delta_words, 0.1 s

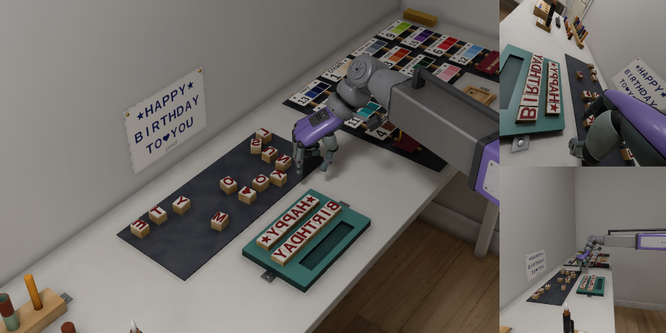R 113 881 1058, 0 100 0, -98 0 -22, 17, tips 16 21 122, 15 73 123, 6 35 84, -9 31 78, -18 32 69. Base. Camera 1743, -1 64 77, 100 2 0

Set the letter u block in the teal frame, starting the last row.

R left 13 down 1 away 28 ccw 18t500500500i500500500m500501502r500500500l500500501
